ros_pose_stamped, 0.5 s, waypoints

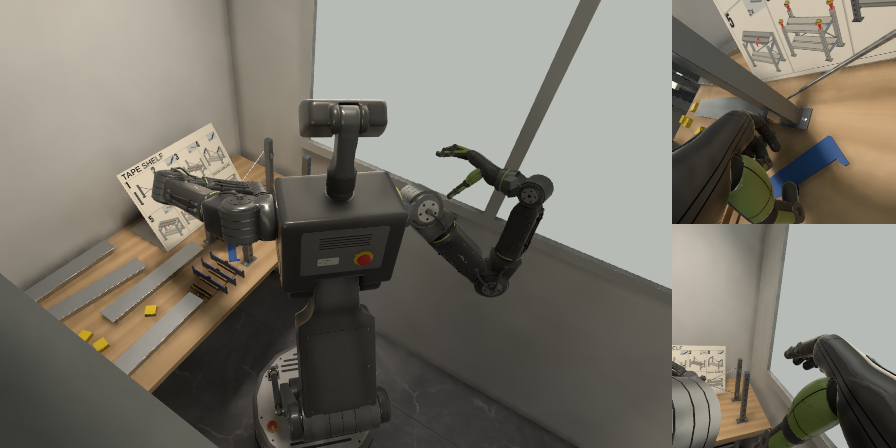R 120 -319 1246, 40 65 -64, 81 6 58, 96, tips 15 -12 123, 21 106 124, 4 106 125, -13 107 122, -28 104 102. L 385 275 801, -10 -1 -99, 3 -100 0, 23, tips 17 -20 107, 17 -73 107, 7 -44 74, -10 -40 66, -22 -39 60. Base. Camera -654 200 1863, 69 -21 -69, -21 -97 8
right_pose: {position: {x: 0.1199, y: -0.3190, z: 1.2460}, orientation: {x: -0.539, y: -0.729, z: -0.420, w: 0.034}}
right_gripper: {position: 0.0960}
right_thumb: {thumb_x: 0.0149, thumb_y: -0.0121, thumb_z: 0.1230}
right_index: {index_x: 0.0211, index_y: 0.1057, index_z: 0.1242}
right_middle: {middle_x: 0.0040, middle_y: 0.1063, middle_z: 0.1253}
right_ring: {ring_x: -0.0125, ring_y: 0.1067, ring_z: 0.1216}
right_little: {little_x: -0.0282, little_y: 0.1044, little_z: 0.1022}
left_pose: {position: {x: 0.3855, y: 0.2753, z: 0.8013}, orientation: {x: 0.999, y: 0.014, z: -0.051, w: 0.003}}
left_gripper: {position: 0.0233}
left_thumb: {thumb_x: 0.0167, thumb_y: -0.0203, thumb_z: 0.1065}
left_index: {index_x: 0.0166, index_y: -0.0735, index_z: 0.1073}
left_middle: {middle_x: 0.0065, middle_y: -0.0437, middle_z: 0.0742}
left_ring: {ring_x: -0.0097, ring_y: -0.0398, ring_z: 0.0664}
left_little: {little_x: -0.0217, little_y: -0.0386, little_z: 0.0600}
base: {forward: 0.0000, left: 0.0000, turn_left: 0.000}

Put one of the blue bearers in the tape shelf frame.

right_pose: {position: {x: 0.1196, y: -0.3191, z: 1.2460}, orientation: {x: -0.539, y: -0.729, z: -0.420, w: 0.034}}
right_thumb: {thumb_x: 0.0149, thumb_y: -0.0120, thumb_z: 0.1231}
right_index: {index_x: 0.0211, index_y: 0.1056, index_z: 0.1242}
left_pose: {position: {x: 0.3845, y: 0.2751, z: 0.7747}, orientation: {x: 0.999, y: 0.018, z: -0.052, w: 0.003}}
left_thumb: {thumb_x: 0.0171, thumb_y: -0.0206, thumb_z: 0.1067}
left_index: {index_x: 0.0169, index_y: -0.0735, index_z: 0.1075}
left_middle: {middle_x: 0.0065, middle_y: -0.0437, middle_z: 0.0743}
left_ring: {ring_x: -0.0097, ring_y: -0.0398, ring_z: 0.0665}
left_little: {little_x: -0.0216, little_y: -0.0386, little_z: 0.0601}
